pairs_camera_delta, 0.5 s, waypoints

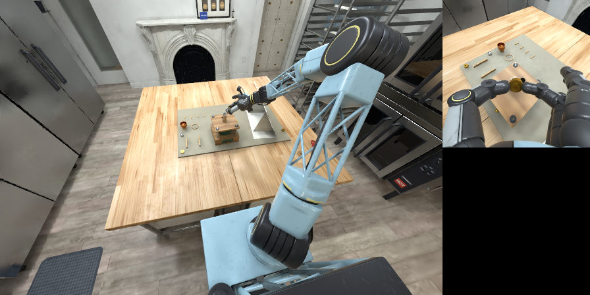R 58 -267 993, -68 7 73, 52 -66 54, 21, tips 0 -24 158, 30 96 176, 0 20 159, -30 103 173. Base. Camera 1792, 0 -64 -77

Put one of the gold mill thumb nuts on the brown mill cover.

position x=+26 y=+38 z=+27 rotation rx=+12.8 ry=-16.6 rz=+13.6 grip=-15 thumb thumb_x=+0 thumb_y=+4 thumb_z=-1 index index_x=+0 index_y=+0 index_z=+0 middle middle_x=+0 middle_y=-5 middle_z=-2 ring ring_x=+0 ring_y=+5 ring_z=-4 | base forward=+0 left=+0 turn_left=+0.0
